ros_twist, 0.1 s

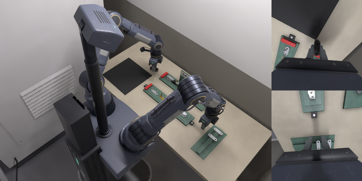R 406 -347 67, 0 0 -100, 100 1 0, 30. L 503 146 68, 1 0 -100, 91 42 1, 17. Base. Camera -344 -578 1225, 43 45 -78, 74 -67 1

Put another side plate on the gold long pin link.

right_twist: {linear: {x: 0.010, y: -0.179, z: -0.042}, angular: {x: 0.00, y: 0.00, z: 0.00}}
right_gripper: {position: 0.030}
left_twist: {linear: {x: -0.150, y: -0.209, z: 0.038}, angular: {x: 0.00, y: -0.02, z: -0.55}}
left_gripper: {position: 0.000}
cmd_vel: {linear: {x: 0.000, y: 0.000}, angular: {z: 0.00}}
